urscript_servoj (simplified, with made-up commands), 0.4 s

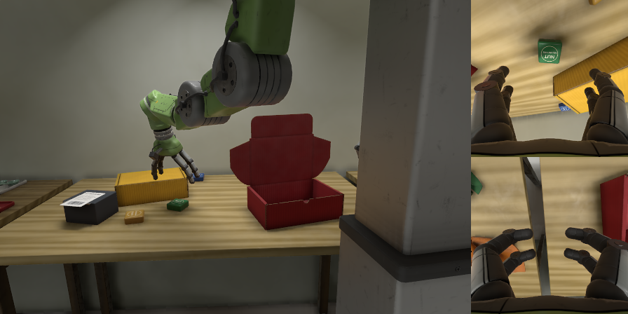R joints 14 -16 87 25 44 -125 -50, 478 -299 150, -9 1 -100, 17 99 0, 45, tips 18 -31 131, 18 30 131, -18 31 130, -18 -31 130. L joints 26 11 50 33 46 -102 -114, 601 378 121, 25 -15 -96, 50 86 0, 126, tips 18 72 146, 18 -73 147, -18 -73 147, -18 72 147. Torso joints 764. Base. Camera -373 316 402, 96 -15 -23, -16 -99 -3
right: servoj([0.2469, -0.2835, 1.5229, 0.4285, 0.7605, -2.1864, -0.8780])
right: rq_move(164)
right: set_thumb([0.018, -0.031, 0.131])
right: set_index([0.018, 0.030, 0.131])
right: set_middle([-0.018, 0.031, 0.130])
right: set_ring([-0.018, -0.031, 0.130])
left: servoj([0.4469, 0.1962, 0.8771, 0.5691, 0.7997, -1.7775, -1.9967])
left: rq_move(0)
left: set_thumb([0.018, 0.072, 0.146])
left: set_index([0.018, -0.073, 0.147])
left: set_middle([-0.018, -0.073, 0.147])
left: set_ring([-0.018, 0.072, 0.147])
set_torso([0.764])
set_base([0.000, 0.000, 0.0000])

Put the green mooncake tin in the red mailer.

right: servoj([0.2474, -0.2846, 1.5235, 0.4291, 0.7607, -2.1864, -0.8786])
right: rq_move(163)
right: set_thumb([0.018, -0.031, 0.130])
right: set_index([0.018, 0.031, 0.130])
left: servoj([0.4469, 0.2374, 0.7547, 0.5503, 0.7461, -1.6473, -2.0787])
left: rq_move(63)
left: set_thumb([0.018, 0.056, 0.147])
left: set_index([0.018, -0.053, 0.147])
left: set_middle([-0.018, -0.053, 0.147])
left: set_ring([-0.018, 0.053, 0.147])
set_base([0.000, 0.000, 0.0001])
